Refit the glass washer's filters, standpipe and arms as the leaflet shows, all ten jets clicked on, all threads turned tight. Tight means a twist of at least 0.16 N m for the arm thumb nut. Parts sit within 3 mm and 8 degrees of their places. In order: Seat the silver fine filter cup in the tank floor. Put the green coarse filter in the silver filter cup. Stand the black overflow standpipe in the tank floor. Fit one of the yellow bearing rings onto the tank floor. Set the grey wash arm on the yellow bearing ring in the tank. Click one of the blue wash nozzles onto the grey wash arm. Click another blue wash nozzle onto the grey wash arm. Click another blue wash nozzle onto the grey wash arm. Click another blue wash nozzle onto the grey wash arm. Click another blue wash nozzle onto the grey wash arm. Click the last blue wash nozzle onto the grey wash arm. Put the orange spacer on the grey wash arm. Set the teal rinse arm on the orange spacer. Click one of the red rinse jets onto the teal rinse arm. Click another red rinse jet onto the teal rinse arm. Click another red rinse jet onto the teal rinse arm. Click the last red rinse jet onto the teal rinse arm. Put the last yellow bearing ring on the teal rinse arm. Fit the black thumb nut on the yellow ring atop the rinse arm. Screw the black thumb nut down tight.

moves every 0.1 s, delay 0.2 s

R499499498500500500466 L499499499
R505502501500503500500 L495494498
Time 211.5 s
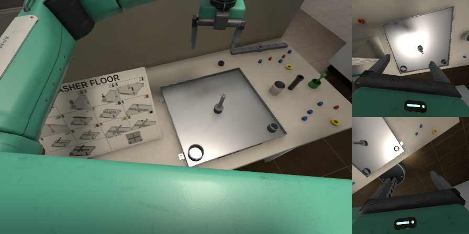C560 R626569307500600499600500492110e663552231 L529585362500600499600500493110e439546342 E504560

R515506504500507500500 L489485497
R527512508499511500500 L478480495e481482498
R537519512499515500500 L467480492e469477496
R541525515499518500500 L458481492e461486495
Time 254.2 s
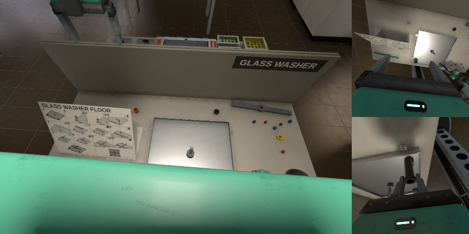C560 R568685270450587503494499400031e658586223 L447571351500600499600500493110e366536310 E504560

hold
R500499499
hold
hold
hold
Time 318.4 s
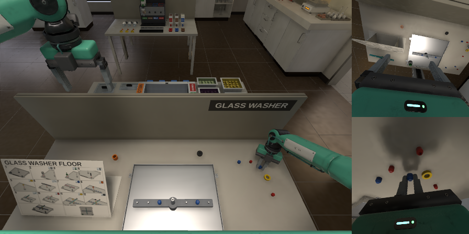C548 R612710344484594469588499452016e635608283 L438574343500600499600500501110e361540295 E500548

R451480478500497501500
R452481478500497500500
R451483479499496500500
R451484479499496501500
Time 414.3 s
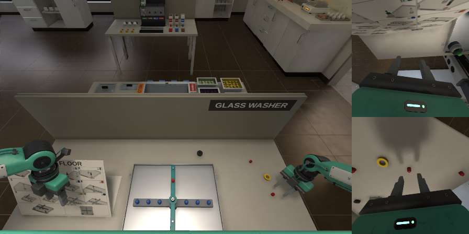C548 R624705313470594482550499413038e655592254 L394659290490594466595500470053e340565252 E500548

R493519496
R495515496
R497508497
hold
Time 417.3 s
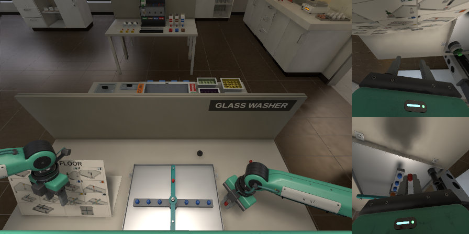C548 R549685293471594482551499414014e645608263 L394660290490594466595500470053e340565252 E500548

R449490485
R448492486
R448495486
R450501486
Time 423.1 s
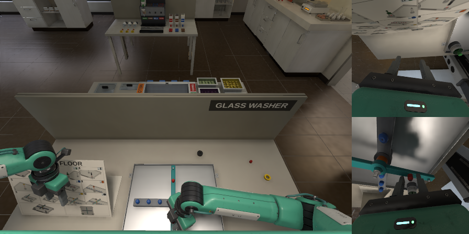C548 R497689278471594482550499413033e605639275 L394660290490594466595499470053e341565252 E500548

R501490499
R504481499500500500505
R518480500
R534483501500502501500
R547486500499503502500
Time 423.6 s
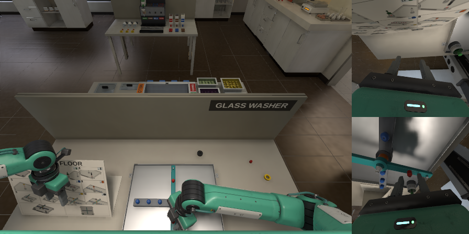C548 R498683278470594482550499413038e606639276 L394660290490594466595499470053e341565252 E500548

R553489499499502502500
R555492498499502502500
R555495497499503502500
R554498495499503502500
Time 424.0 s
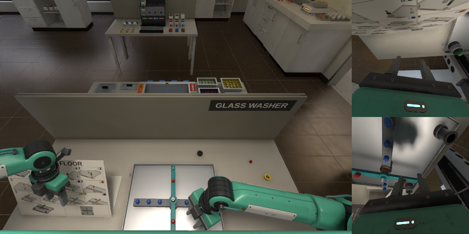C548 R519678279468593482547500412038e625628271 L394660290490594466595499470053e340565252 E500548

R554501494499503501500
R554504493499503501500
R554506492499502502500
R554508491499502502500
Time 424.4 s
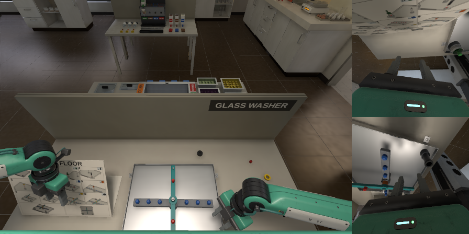C548 R546678277464592482542499409038e650604256 L394660290490594466595499470053e340565252 E500548

R554510491500503501500
R553511490499503501500
R553512489499503502500
R552512489500503502500
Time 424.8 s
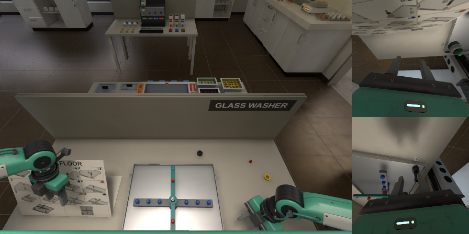C548 R566682274461591483539499408038e658588247 L394660290490594466595500470053e340565252 E500548

R552513489500503501500
R552513490499502501500
R552514490499502502500
R552514490499503502500
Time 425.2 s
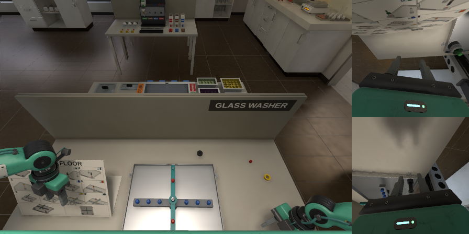C548 R590687270458589484535499406038e662571241 L394660290490594466595500470053e340565252 E500548

R552514490500503501500
R552514491500502501500
R551514491499502502500
R550514492499503502500
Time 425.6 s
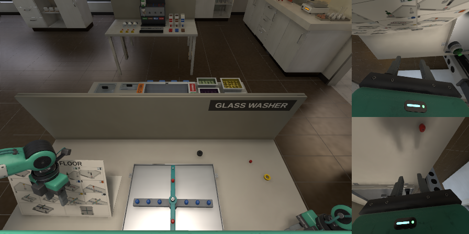C548 R613694266455588485531499405038e663564238 L394660290490594466595500470053e340565252 E500548

R547514492500503501500
R537513494500502501500
R524511495
R511506497
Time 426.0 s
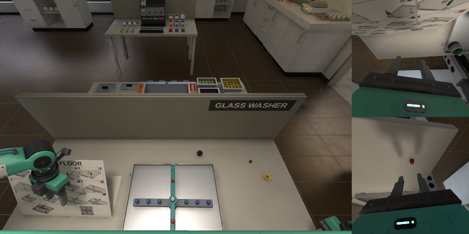C548 R634700263452587486527499404038e663565238 L394660290490594466595500470053e340565252 E500548

R503501499
hold
hold
hold
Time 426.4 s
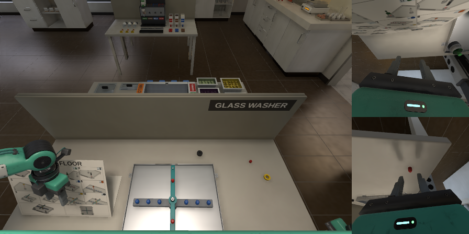C548 R639703262452586486526499404038e663567238 L394660290490594466595500470053e340565252 E500548

hold
R499500499
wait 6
R495507497
R489515496
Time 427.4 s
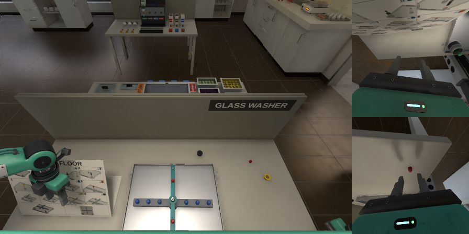C548 R639703262452586486527499404038e663568238 L394660290490594466595500470053e340565252 E500548

R486520495
R487522495
R488520496
R490515496
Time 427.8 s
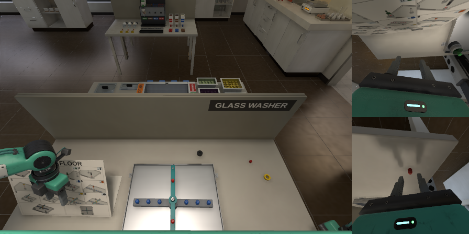C548 R635708261452586486527499404038e662573239 L394660290490594466595500470053e340565252 E500548

R495508497
hold
hold
R500499500500500500462
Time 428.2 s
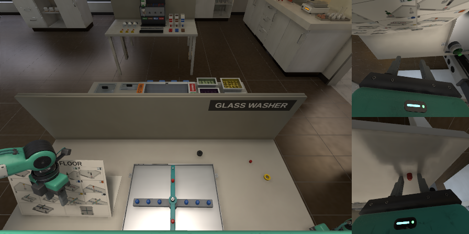C548 R631716260452586486527499404038e661579239 L394660290490594466595500470053e340565252 E500548

hold
hold
hold
hold
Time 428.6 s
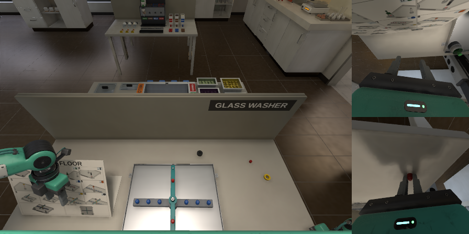C548 R631716260452586486527499404014e661579239 L394660290490594466595500470053e340565252 E500548

hold
R500494499
R499487499
R495480503500497500500
R489477509500495501500
R481480518500493501500
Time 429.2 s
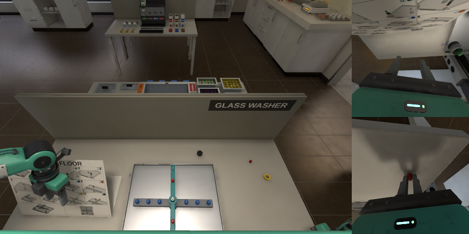C548 R631713260452587486527499404013e661577239 L394660290490594466595500470053e340565252 E500548

R472487525500492500500
R466495531500491500500
R463500533500491500500
R461503533500491500500e493526519
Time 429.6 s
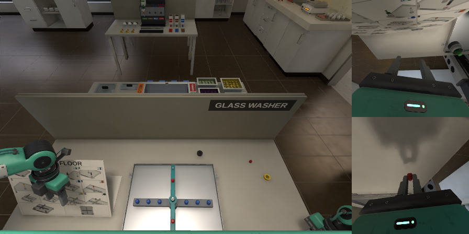C548 R623705268453586481536499407013e662574240 L394660290490594466595500470053e340565252 E500548

R461504533501491500500e491527523
R460504533501491500500
R460505531500492500500
R460505530500492500500
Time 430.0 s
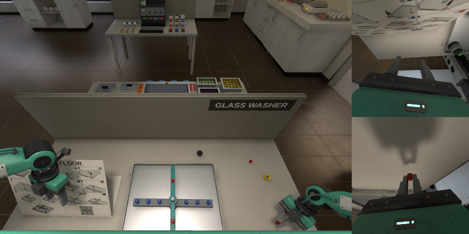C548 R606706282456586475549499413013e659584248 L394659290490594466595500470053e340565252 E500548

R459504530500492500500
R457502529500492500500
R456499527501493500500
R456496524501493500500
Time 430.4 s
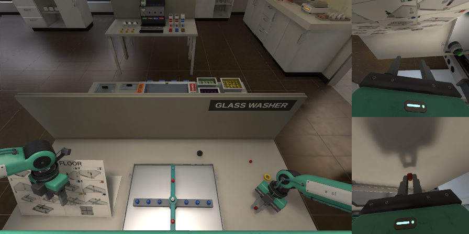C548 R588708296460586469560499420013e652598259 L394659290490594466595500470053e340565252 E500548

R455492520500493500500
R454486515500493500500
R453481510500494500500
R454477503500494500500
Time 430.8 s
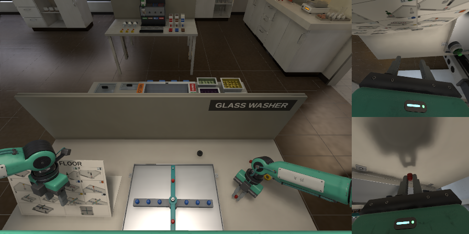C548 R569707307464586465568499427013e642607271 L394659290490594466595500470053e340565251 E500548

R455474497500494501500
R457472491500494501500
R459472485500494501500e486502518
R461473479500495500500
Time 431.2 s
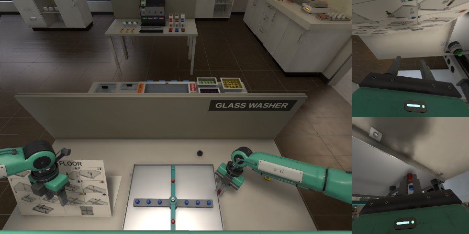C548 R548697310467586462575499434013e635611280 L394659290490594466595499470053e340565251 E500548

R462475474500495500500
R463479469500495500500
R464482466500496501500
R465486464500496501500
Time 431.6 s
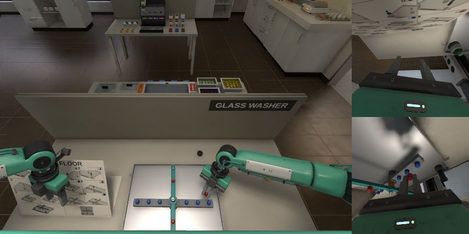C548 R530686301471587459580499440013e629613287 L394660290490594466595499470053e340565251 E500548

R466490462500496500500
R467495460499496500500
R468498459499497500500
R471502461500497501500
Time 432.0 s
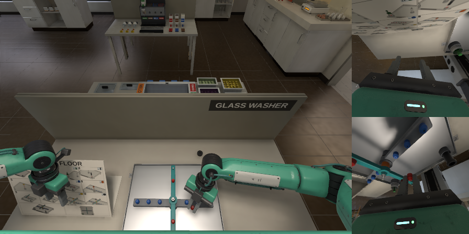C548 R514680286473587458584500446013e620619291 L394660290490594466595499470053e340565251 E500548

R476505466500497500500
R484508475500498500500
R491509484
R496506493
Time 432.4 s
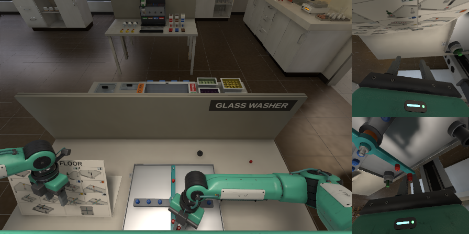C548 R502680269475586456587499450013e608628291 L394660290490594466595499470053e341565251 E500548

R500501498
hold
hold
hold
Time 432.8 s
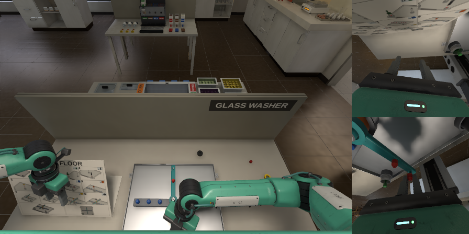C548 R499683265476586456587499451013e605631290 L394660290490594466595499470053e341565251 E500548

hold
hold
R502500500
hold
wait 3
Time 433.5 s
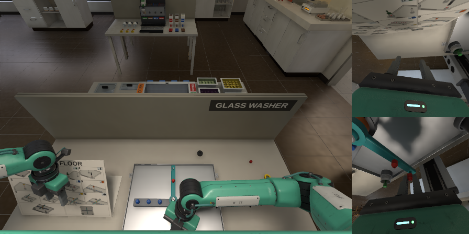C548 R499683266475586456587499450013e606630290 L394660290490594466595499470053e340565251 E500548

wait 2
R498501492
R496503487
R497507490
R500510496
R501510499502500500500
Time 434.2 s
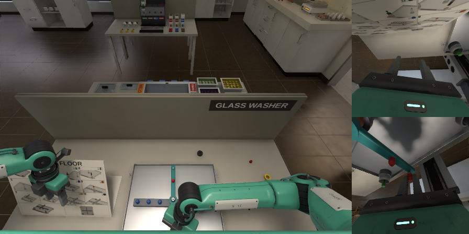C548 R498684262476586456587499450013e604632289 L394660290490594466595499470053e340565251 E500548

R501509499504500500500
R501508498505500500500
R501509498506500500500
R501511497506500501500
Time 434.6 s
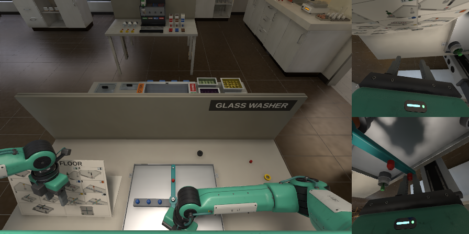C548 R498689262476588459587501451013e604633287 L394660290490594466595499470053e340565251 E500548

R501514497506500501500
R501517496506500500500
R501519495505500499500
R502518494
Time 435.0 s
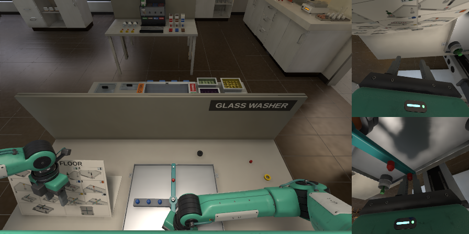C548 R497693263474592470587508451013e604635285 L394660290490594466595499470053e340565252 E500548

R502515495
R503506495496499498500
R504496496493499499500
R503491497492500499500
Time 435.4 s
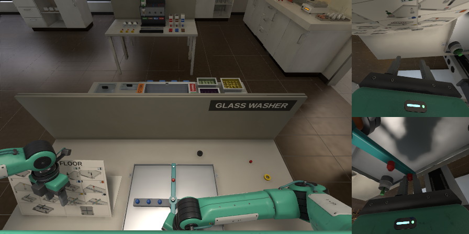C548 R497694262474592471587509451014e604635285 L394660290490594466595499470053e340565252 E500548

R503489498492500499500
R502488499491500500500
R501487499491500500500
R500488500492500500500
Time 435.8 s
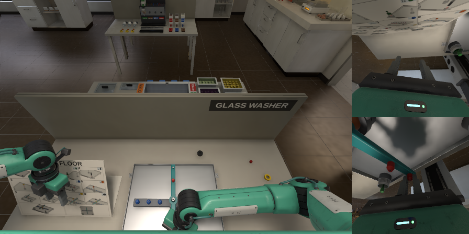C548 R498689262476588460587502451013e604633287 L394659290490594466595499470053e340565251 E500548

R500490500494500500500
R501494499497500500500
hold
hold
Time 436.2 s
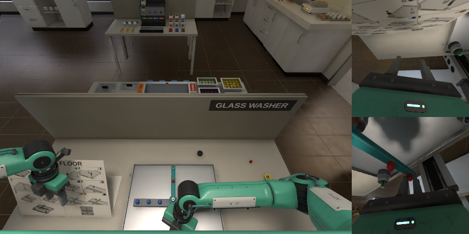C548 R498685263476583450587496451013e604632289 L394660290490594466595499470053e341565251 E500548

R501502498502500500500
R500505498504501500500
R500506498505501500500
R500505498504501500519
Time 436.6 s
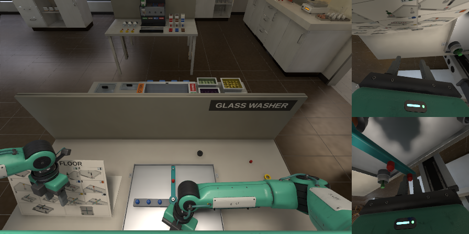C548 R498686262476584452587497451013e604632289 L394660290490594466595499470053e340565251 E500548

R500503499
R501501499501500501500
hold
hold
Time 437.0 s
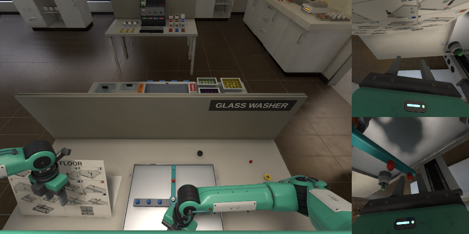C548 R497688262475586456586499450032e604633288 L394660290490594466595499470053e341565251 E500548

hold
R501490499
R503481501500500499506
R513480511501501499500
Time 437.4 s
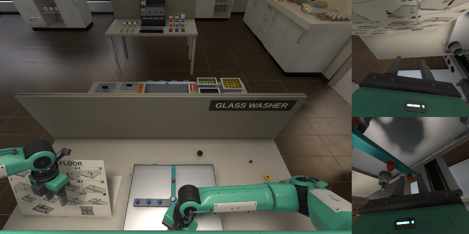C548 R497687262475586456586500450032e604633288 L394660290490594466595499470053e340565251 E500548

R525482523
R533484529501502500500
R537487533501503499500
R539491534501502499500
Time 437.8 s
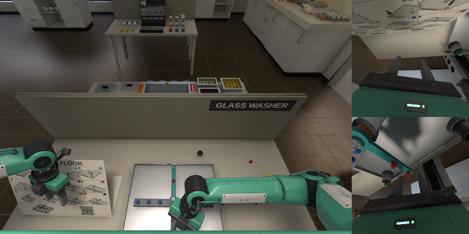C548 R506678271475587458585500448038e614625290 L394660290490594466595499470053e341565251 E500548

R539494534502502499500
R539497533502503499500
R539500533501503499500
R540504533501502499500
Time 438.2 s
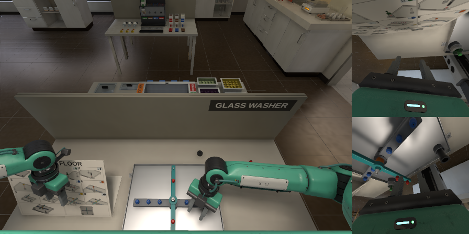C548 R521676285474588461583500445038e624616289 L394660290490594466595499470053e340565251 E500548

R541507533502502499500
R540509532502502499500
R540511532502502499500
R540513531502503499500
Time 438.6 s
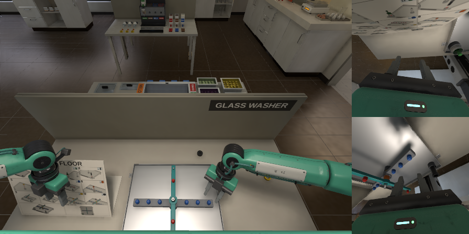C548 R538678300474589463581500442038e635607285 L394660290490594466595499470053e340565251 E500548

R539514531501503499500
R539514531501502498500
R540514531502502498500
R540515530502503499500
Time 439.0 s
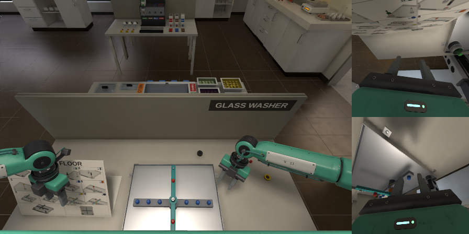C548 R558685317474590466579499439038e640602282 L394659290490594466595499470053e340565251 E500548

R539515530502503499500
R539514530502502498500
R539513531502502498500
R540512531502502499500
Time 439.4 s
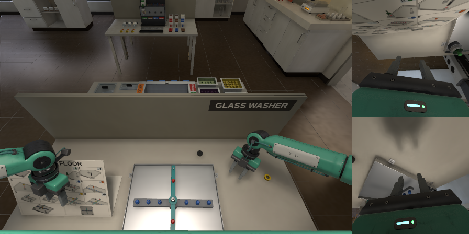C548 R573691329474591469577499436038e641601281 L394659290490594466595500470053e340565251 E500548

R540512531502502499500
R540511531502503498500
R540511531502503498500
R539511530
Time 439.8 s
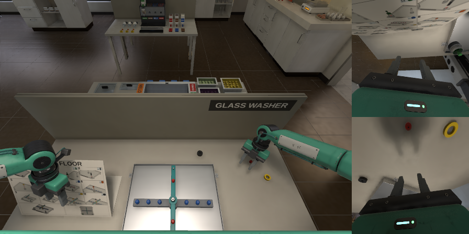C548 R590697343475592471574500433038e639601283 L394659290490594466595500470053e340565251 E500548

R536510529501502498500
R528509522501502498500
R518508514502501499500
R509505506
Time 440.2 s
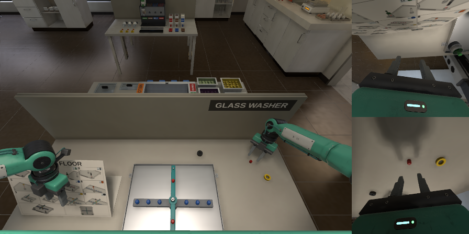C548 R608702357476593474572499430038e632604291 L394659290490594466595500470053e340565251 E500548

hold
R500499499
hold
hold
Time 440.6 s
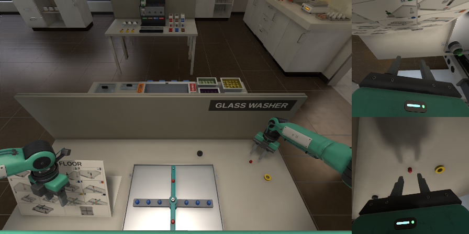C548 R610704359476594475572500430038e631605292 L394659290490594466595500470053e340565251 E500548

hold
hold
R499499499
hold
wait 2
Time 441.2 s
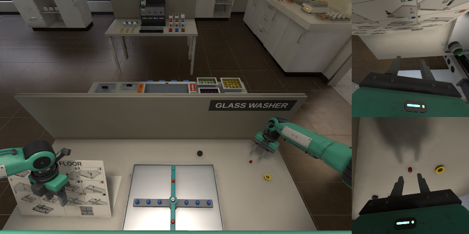C548 R610704359476594475572500430038e631605292 L394659290490594466595500470053e340565251 E500548

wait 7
R499506496
R497515494
R494521493
R494522493
R495519494
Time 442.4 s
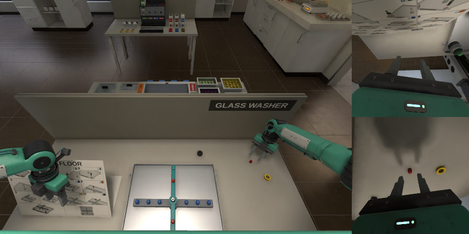C548 R609708358476594475572500430038e628608292 L394659290490594466595500470053e340565251 E500548

R496515494
R498508496
hold
hold
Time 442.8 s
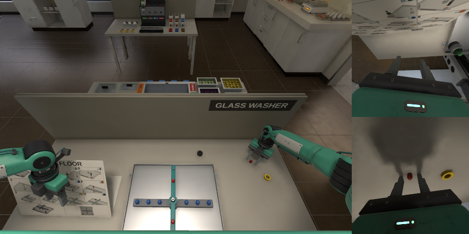C548 R607716356476594475572500430038e626611292 L394659290490594466595500470053e340565251 E500548

R500499499500501500462
hold
hold
hold
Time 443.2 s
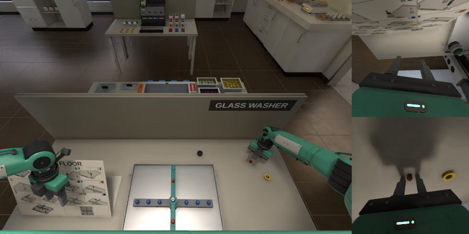C548 R607716355476594475571500430017e625611292 L394659290490594466595500470053e340565251 E500548

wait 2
R500493499
R498487499
R489482497
R477479494
